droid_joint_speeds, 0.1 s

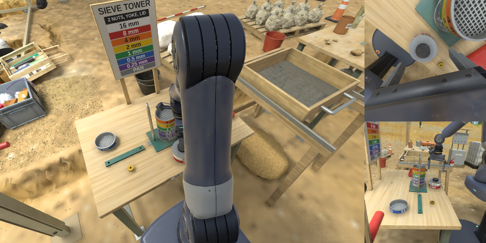R joints 22 30 105 0 45 -80, 404 -138 161, 0 0 -100, 85 -53 0, 110. Torso joints 516. Base. Camera 6 111 779, 55 -35 -76, -54 -84 0

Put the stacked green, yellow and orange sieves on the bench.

[-0.07, -0.31, -0.40, 0.00, 0.71, 0.06, 0.00, 0.000, 0.000, 0.000, 0.00]
